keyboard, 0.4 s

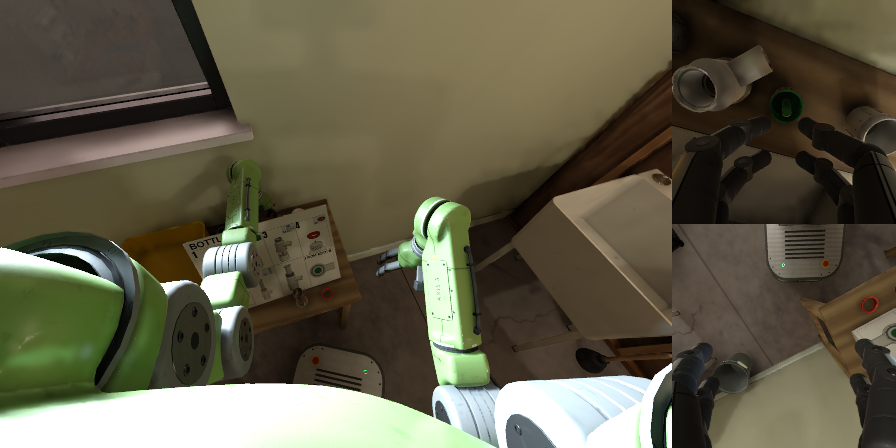R 190 624 234, 0 100 0, -98 0 19, 126, tips 18 -74 147, 18 74 147, -18 74 147, -18 -74 147. L -265 777 494, 0 100 0, 82 0 58, 24, tips 18 20 146, 18 -20 147, -18 -20 147, -18 20 147. Base. Camera 1676, 0 85 53, 100 0 0

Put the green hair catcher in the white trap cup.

L> f2
